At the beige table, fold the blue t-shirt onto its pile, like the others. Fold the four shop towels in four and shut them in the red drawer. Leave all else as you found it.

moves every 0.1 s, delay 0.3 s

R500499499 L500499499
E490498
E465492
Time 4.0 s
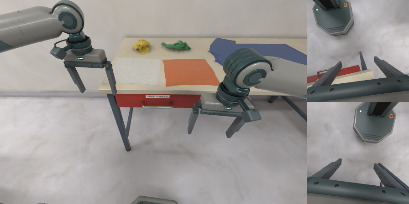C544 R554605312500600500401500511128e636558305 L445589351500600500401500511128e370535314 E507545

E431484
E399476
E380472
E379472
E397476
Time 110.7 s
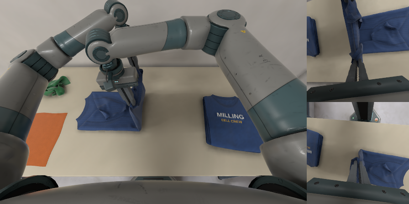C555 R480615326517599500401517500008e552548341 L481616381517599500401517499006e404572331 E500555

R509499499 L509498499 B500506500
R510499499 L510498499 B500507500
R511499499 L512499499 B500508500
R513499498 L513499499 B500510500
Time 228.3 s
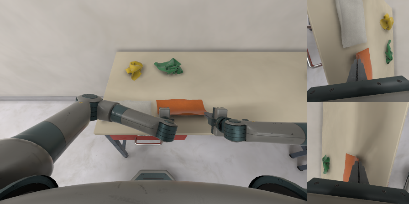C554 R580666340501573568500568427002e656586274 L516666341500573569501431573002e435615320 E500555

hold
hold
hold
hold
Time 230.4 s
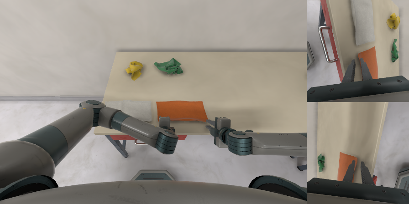C554 R581668328500578562500562422022e658585270 L515667328501579562501438579022e436620317 E500555

R507468512477505501500 L481468513478495499500e477445534
R508464516479507501503 L477464517479493499503e473438534
R508464519482507501500 L476464521482492499500e473444527
R508466521485508502500 L476466523485492499500
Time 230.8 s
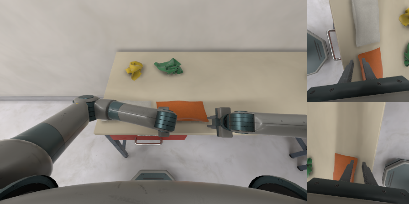C554 R582664329501591541498541409033e658577276 L514664329500592540499460592033e432614321 E500555

R507469525488508502500 L477469526488492499500
R508471529489508501505 L477471530489492499505
R508472534490507501500 L477473535490492499500
R508473539491508501503 L477474539491492499503
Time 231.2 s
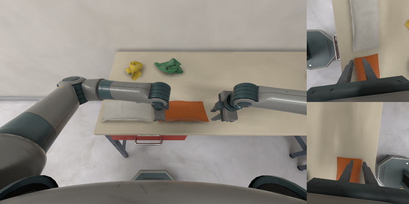C554 R585653334502598522491522403036e657569282 L507653334499598521492479597036e424596329 E500555

R507474543492508501500 L477475544492492499500
R507475547493509501503 L477476547493492498503
R507476550494509501500e480489532 L477477551494492498500
R507477554495509501500 L477478554495491498500
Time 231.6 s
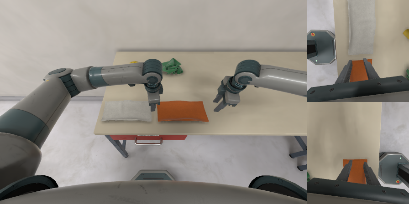C554 R588645344502599510483510402044e655565289 L500645345498600510484490598044e417589331 E500555

R507479553497508501500 L478480553497492499500
R506482549498507501500 L481483550498492499500
R505486540499506501500 L485487541499494499500
R503490530500505500503 L488490531500495499503
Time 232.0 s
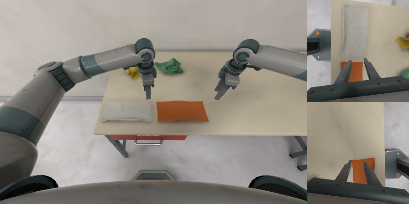C555 R590638359501600502474503404047e649562297 L493638360500600502475498597047e414583332 E500555

R502494519 L492494518
L495496509
hold
hold
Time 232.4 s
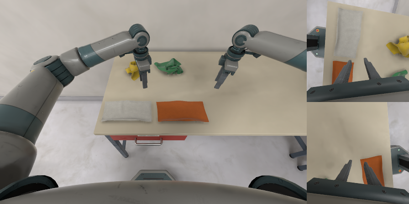C555 R592634373500600500467500406050e643561305 L489634373501600499468501595050e414578333 E500555

hold
hold
hold
hold
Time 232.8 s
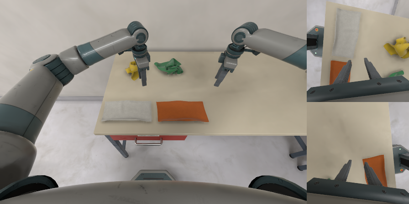C555 R593633376500600500466500406050e642560306 L488633376501600500467500594050e414578333 E500555

L499499499 B502499500
B508495500
B518490499
B528484499
B536478499
B542474499
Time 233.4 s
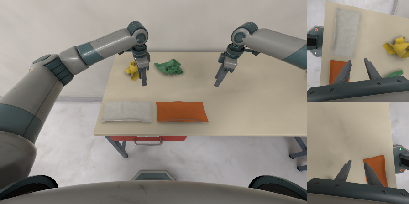C554 R593633376500600501466501406050e642561307 L488633377501600500467500594050e414578334 E500555

R501499499 B547472498
B549471498
B549471499
B546472499
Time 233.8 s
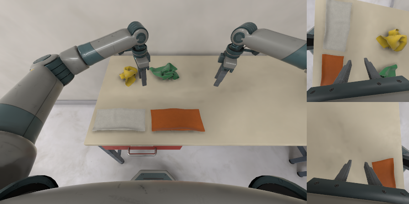C555 R592634376500600500466500406050e640561304 L488634377501600500467500594050e413578331 E500555

B542475498
B535479499
B527484499
B517490499
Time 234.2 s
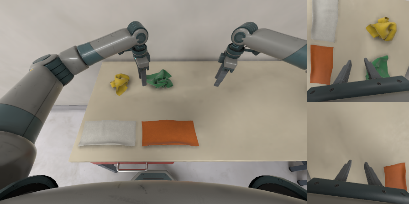C555 R592633375500600500466500406050e641560303 L488634376501600500467500594050e413578331 E500555

hold
hold
hold
hold
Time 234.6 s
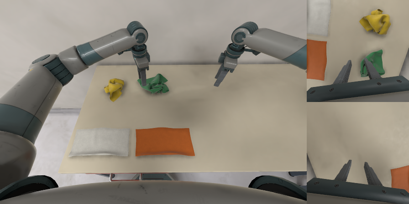C555 R592633375500600500466500406050e641560304 L487633375501600500467501594050e413577332 E500555

hold
hold
hold
hold
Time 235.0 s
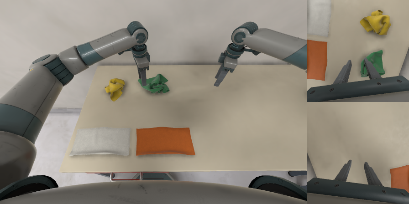C554 R593633376500600501466501406050e643560307 L488633376501600500467500594050e414578334 E500555

hold
R494499501500502500500 L497500500500499500500
R490501505500504501500 L496501502500498500500
R481502511500507501500 L493502504501495499500
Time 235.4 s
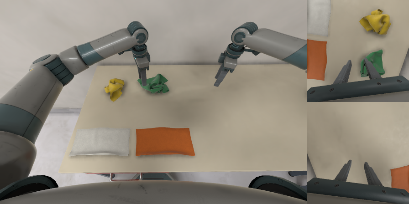C555 R592633375500600500466500406050e642560306 L488633376501600500467500594050e414578333 E500555

R473503515501511501500 L489503506501493499500
R464504520501514502500 L486504508502491498500
R458505523502517502497 L484505511502489498500
R455506525502519503500 L483506512502488498500
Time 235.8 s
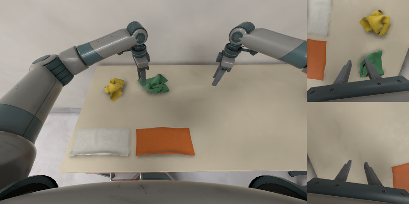C555 R589634378499600500462500408050e640561308 L486634377501600500464500593050e414578333 E500555

R454507526502520503500 L482506513502487498500
R455508526502520503500 L483506513502487498500
R456509525502520502500e463506526 L483506514502487498500
R457509524503520502500e463508524 L484506514502487497500
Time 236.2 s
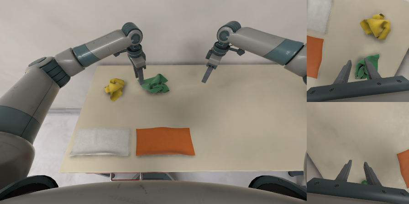C555 R577636385497600502446500416047e633563315 L482636381503600502454499589050e411579332 E500555

R458510524503520502500e463506523 L484506514502487497497
R459510523503520502500e463508521 L486506514502486497500
R461511522503520502500e463511519 L486507514502486497500
R461511522504520502500e463510518 L487507515502486497500
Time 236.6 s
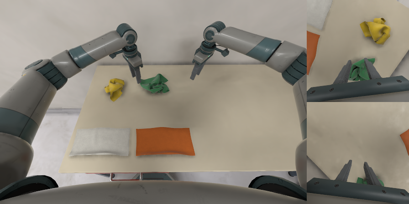C555 R564639393495600504429500429047e622566323 L477638385505600504442499581050e408581330 E500555

R462511521504521501500e461512517 L487507515502486496500
R462511521504522501500e460511516 L488507515502485496500
R462511521504524501497e459510515 L488506516502483495500
R463511521505525501500 L488506516502482494500
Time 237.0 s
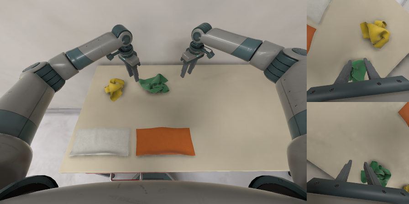C555 R552642400495600508416500446047e612568328 L473640390507600507431500572047e405582329 E500555

R464512521505525501500 L488506516502481494500
R465513520506525501500 L488507516501481494500
R466514519505524501500 L489506517502481494500
R468516517505522501500 L491507517501483494500
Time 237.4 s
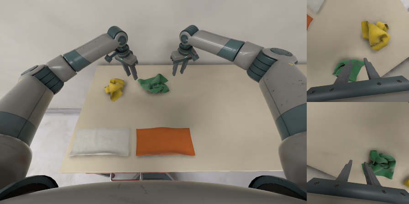C555 R541646406497599513405501469044e600571333 L470642395511599510419503559047e403584327 E500555

R471518516504520501500 L492508517502485495500
R474520515504515501500 L494509517501489496500
R478523512503511500500 L496510516501492497500
R484528509 L498512515501495498500
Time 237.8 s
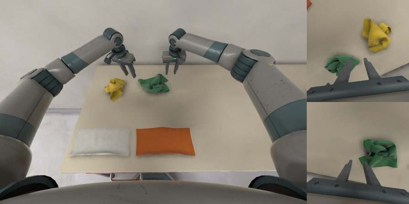C555 R531651413500598518400501494044e588574336 L466645400515598514410508542047e402587326 E500555

R488531506 L499513513
R493528504 L500512510
R496524502 L501510507
R498515501
